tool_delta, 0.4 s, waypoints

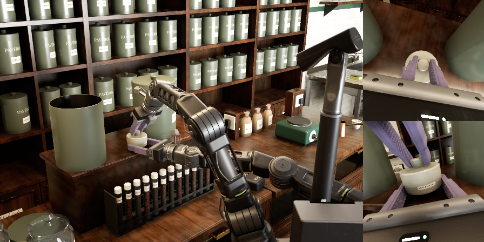R -184 629 1497, -86 0 51, 51 0 86, 78. L -187 570 1499, -42 79 46, 74 0 67, 27. Camera 907, 0 33 94, 100 0 0

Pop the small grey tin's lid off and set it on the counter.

R500499500500500500490 L513501483500500500473
